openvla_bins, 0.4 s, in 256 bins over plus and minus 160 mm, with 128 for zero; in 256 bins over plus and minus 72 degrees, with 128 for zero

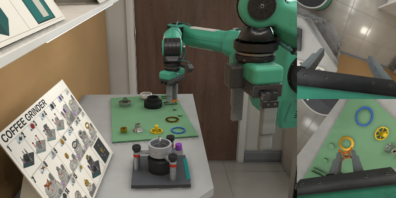R 95 -2 1398, 2 94 35, -62 29 -73, 24. L 176 49 609, 3 94 33, 13 33 -94, 110. Camera 1457, -3 -94 -34

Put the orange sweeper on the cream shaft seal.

114 145 44 128 128 128 44 128 128 128 128 128 128 255
